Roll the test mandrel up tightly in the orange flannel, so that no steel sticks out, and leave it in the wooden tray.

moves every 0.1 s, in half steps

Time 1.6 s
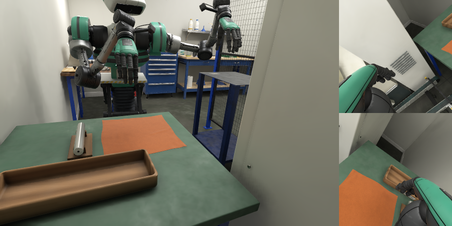C522 R467536416500600499527499404096t515488623i521606624m504606625r487607622l472604602e407549465 L562508470500600501473500596096t515512623i521394624m504394625r487393622l472396602e558516557

hold
hold
hold
hold
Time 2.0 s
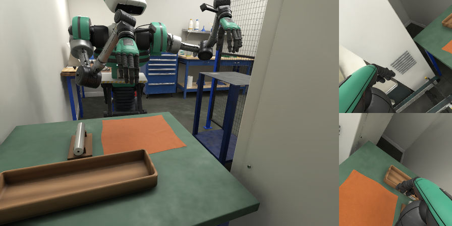C522 R468536417500600499527499404096t515488623i521606624m504606625r487607622l472604602e407549465 L563509470500600500473500596096t515512623i521394624m504394625r487393622l472396602e558516557

hold
hold
E493499
E471496
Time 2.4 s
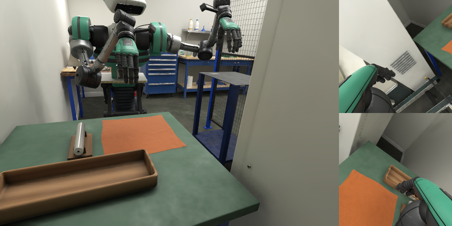C522 R467536417500600499527499404096t515488623i521606624m504606625r487607622l472604602e407549465 L563509470500600500473500596096t515512623i521394624m504394625r487393622l472396602e558516556

E439492
E408487
E388485
E385484
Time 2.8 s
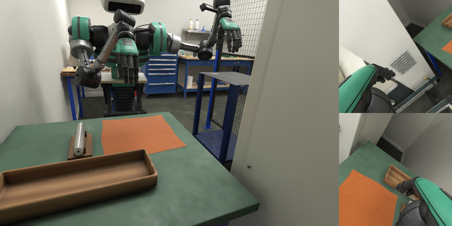C522 R467536417500600499527499404096t515488623i521606624m504606625r487607622l472604602e407549465 L562509470500600500473500596096t515512623i521394624m504394625r487393622l472396602e558516557

E401487
E433491
hold
hold
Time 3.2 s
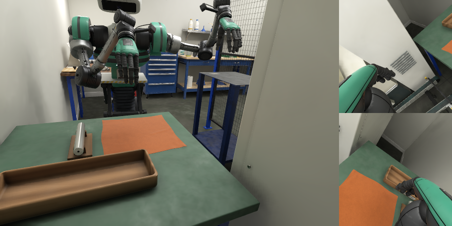C522 R467536417500600499527499404096t515488623i521606624m504606625r487607622l472604602e407549465 L562509470500600500473500596096t515512623i521394624m504394625r487393622l472396602e558516557

hold
hold
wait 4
Li501500500r500513502l500503502
Li502500500m501500500r500540494l502524507
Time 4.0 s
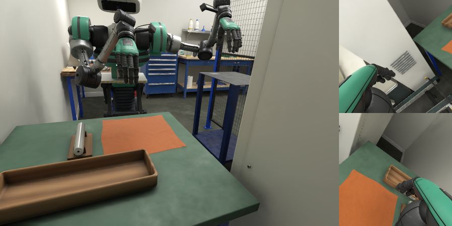C522 R467536417500600499527499404096t515488623i521606624m504606625r487607622l472604602e407549465 L562509470500600500473500596096t515512623i521394624m504394625r488396622l472396603e558516557

Li502500500m502500500r502561468l506556494
Lr503549450l507560465
Lr502523458l504536454
Ll501507468
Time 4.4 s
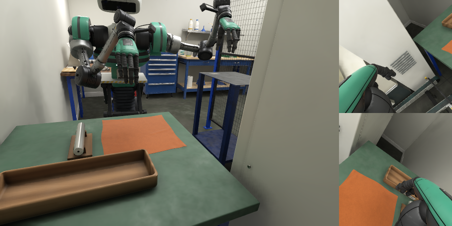C522 R467536417500600499527499404096t515488623i521606624m504606625r487607622l472604602e407549465 L562509470500600500473500596096t515512623i523394624m506394625r490460576l479463574e558516557

Ll500499487
Lr500500498
Lr500499496l501500498
Ri501500500r500487501l500497502 Ll501500498
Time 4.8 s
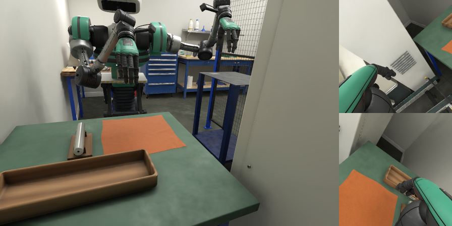C522 R467536417500600499527499404096t515488623i521606624m504606625r487607622l472604602e407549465 L562509470500600500473500596096t515512623i523394624m506394625r490461570l479461561e558516557

Ri502500500m501500500r500460494l502476507 Lr500499497
Ri502500500m502500500r502440468l506444494 Ll500500499
Rm502500500r503451451l507440465
Rr503477455l504464454
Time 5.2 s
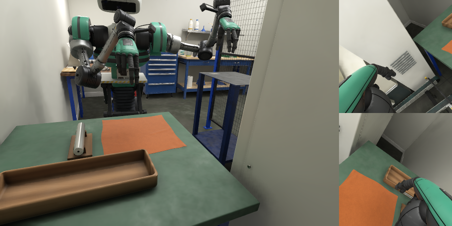C522 R467536417500600499527499404096t515488623i523605624m506606625r489544591l477547595e407549465 L562509470500600500473500596096t515512623i523394624m506394625r490460567l479461559e558516557

Rl501493468
Rr500500492l500501487
Rt500501500i500497501m500499500r500501497l501501495 Lt500499500i500503501m500501500
R491506493500490500500t500506501i500490501m500493500e481504493 L488512496t500494501i500510501m500507500
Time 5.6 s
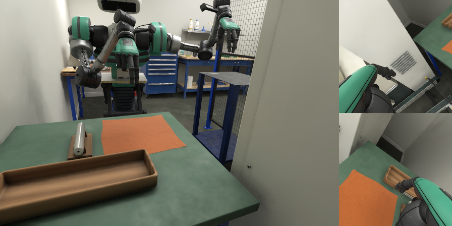C522 R467536417500600499527499404096t515488623i523605625m506606625r490540567l479539561e407549465 L562509470500600500473500596096t515512623i523395624m506394625r490460567l479461559e558516557

R478516483500474500500t500511501i500486501m500488500r500500499e452508483 L475532493t500488501i500514501m500512500
R471522474500466500500t500515501i501488500m500488500e436508481 L465544489500498502500t500486501i501512500m500512500
R469524474500464498500t500513500i501489500m500488500e434506481 L463544487t500488500i501511500m500512500
R469522474500462498500t500512500i500489500m500488500e432502483 L463544489t500489500i500511500m500512500
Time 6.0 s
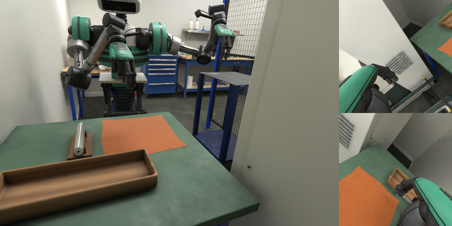C522 R462540412500600499548499412071t515504624i524588626m506592625r490540566l479539560e395550461 L556517468499600500472500596072t515497624i524412626m506408625r490460567l479461559e556523556

R469524476500462498500t500513500i500489500m500488500e433498485 L465546489500498502500t500488500i500511500m500512500
R471520476500464498500t500506500i500496500m500490500e445498491 L465544489t500487500i500511500m500512500
R469522476502464500500t500504500i500497500m500495500 L465546489500500502500t500489500i500505500m500511500
R469524474500464500500t500499500m500499500 L465544489498500502500t500497500i500505500m500505500
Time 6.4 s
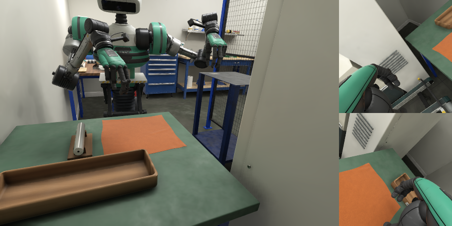C522 R455545407500600499571500429050t515514624i524579626m506579625r490540566l479539560e383550459 L548527466498600500471500596043t515482624i524425626m506424625r490460567l479461559e554530556

R471524474500464498500t500510499i499493499m500496499r500500499l500500498 L465544489498498502500t500498500m500504500
R471524476500464498500t500502500i500499500m500499500r499500500l500500499 L465544489500498502500m500501500
R469522476500464498500 L463544489t501489498i499506499m500506499r500500498l500500499
R469522474500464500500r500500501l500500501 L463546489500500502500t500498500i500501500m501501500r500500499l501500500
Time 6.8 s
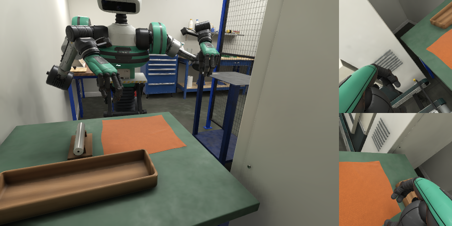C522 R450550402500600499586499448043t515518624i523576625m506577625r490540566l479539559e377550459 L542536463497600499470500595038t515480624i524428626m506427625r490460566l479461559e552535556

R471522474500464500500t500499500 L465546489i500499500
R471524474500464500500 L467544489500498502500r500500501l500500501
R471524476500464500500 L465544489m500499500
R471522476500464500500 L465544489498498502500
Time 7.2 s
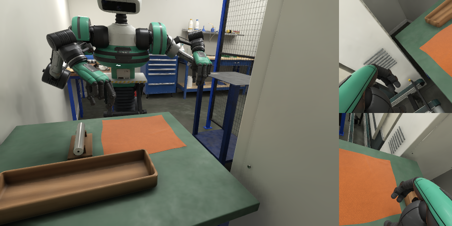C522 R443556396500600500597500477046t515516624i524577626m506578625r490540566l479539560e375547457 L533547461496600499469499595036t515479624i524428625m507428625r490460566l478461560e551538557

R471522476500464500500 L465544489
R471522476500464500500 L465544489500498502500
R471522474500462500500 L465544489
R471524474500462500500 L465544489
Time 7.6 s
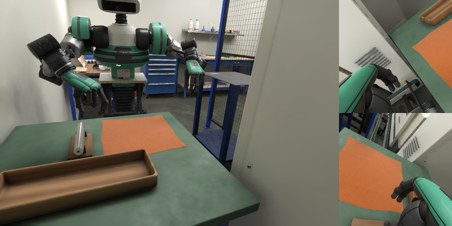C522 R436561390500600500600500505046t515516624i524577626m506578625r490540566l479539560e375542453 L526557458495600499468500595036t515479624i524428625m507428625r490460566l478461560e549541556

R471524474500464500500 L463544489498500502500
R471522476500464500500 L463544489498498502500
R471520476500464500500 L465544489500498502500
R480514483500474500500 L477530493
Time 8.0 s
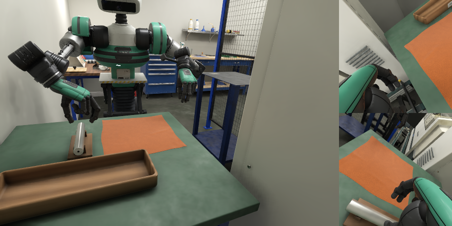C522 R430566385500600501595500532046t515516624i524577626m506578625r490540566l479539560e380533449 L518567456494600498467500594036t515479624i524428625m507428625r490460566l478461560e546546554

L490512499
R498500500 L498502502
hold
hold
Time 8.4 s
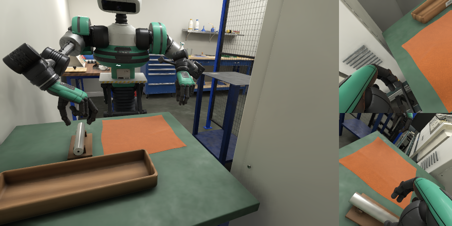C522 R429567384500600500593500536046t515516624i524577626m506578625r490540566l479539560e381531448 L516568456494600498467500594036t515479624i524428625m507428625r490460566l478461560e546547554

hold
R498524498
R496546497
R496552499
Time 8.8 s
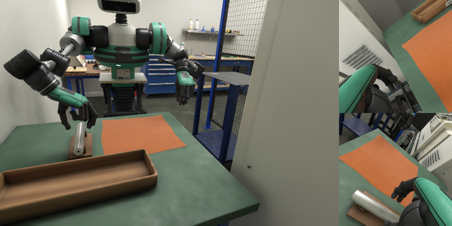C522 R428572383500600501593500536046t515516624i524577626m506578625r490540566l479539560e381532448 L517568456494600498467500594036t515479624i524428625m507428625r490460566l478461560e546547554

R498546500
R500540502
R500532500498502500500
R500518500
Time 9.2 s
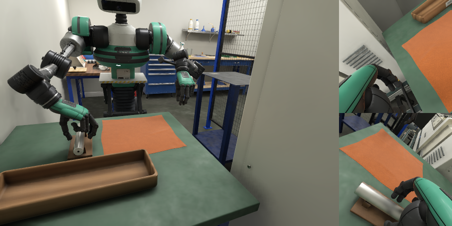C522 R428581383500600500593500536046t515516624i524577626m506578625r490540566l479539560e382534449 L517568456494600498467500594036t515479624i524428625m507428625r490460566l478461560e546547554

hold
hold
Rt500503500i500497500m500497500
Rt500505500i500495500m500495500
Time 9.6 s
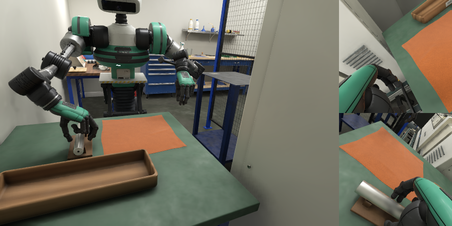C522 R428582383500600500594500535045t515517624i524577626m506577625r490540566l479539560e382535450 L517568456494600498467500594036t515479624i524428625m507428625r490460566l478461560e546547554

Rt500505500i500494500m500495500
Rt500504500i500494500m500495500
Rt500504500i500494500m500495500
Rt500504500i500494500m500495500
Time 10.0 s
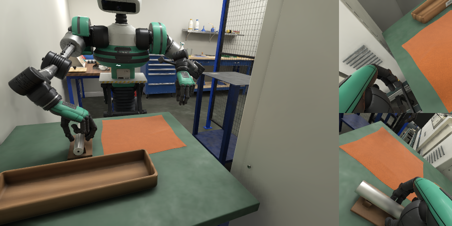C522 R428582383500600500594500535032t515523624i524569626m506570625r490540566l479539560e382535450 L517568456494600498467500594036t515479624i524428625m507428625r490460566l478461560e546547554

Rt500504500i500494500m500495500
Rt500504500i500494500m500495500
Rt500504500i500499500m500495500
R498500500t500505500i500500499m500500499
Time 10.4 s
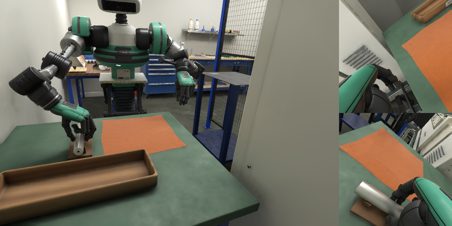C522 R428582383500600500594500535024t515526625i524565626m506565626r490540566l479539560e382535450 L517568456493600498467500594036t515479624i524428625m507428625r490460566l478461560e546547554

Rt501514496i499490497m500493497r500500498l500500499
Rt503528490i497482494m500486494r500500497l500500497
Rt504537482i496476491m499480490r500500497l501500497
Rt504536483m499481491r500500497l501501497
